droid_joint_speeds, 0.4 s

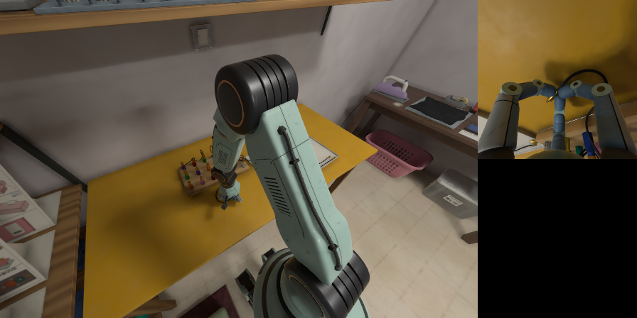R joints -2 28 128 -27 15 12, 361 -13 14, 3 -11 -99, 96 27 -1, 4, tips 0 -11 132, 8 6 131, -5 8 131. Torso joints 266. Base. Head -34 49. Camera 39 166 713, 55 -37 -75, -56 -83 0

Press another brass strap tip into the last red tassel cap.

[0.00, -0.79, 0.33, 0.03, 0.01, -0.01, 1.00, 0.000, 0.001, 0.001, 0.001, 0.000, 0.003, -0.002, 0.001, 0.003, 0.000, 0.000, 0.000, 0.000, 0.00, 0.00]
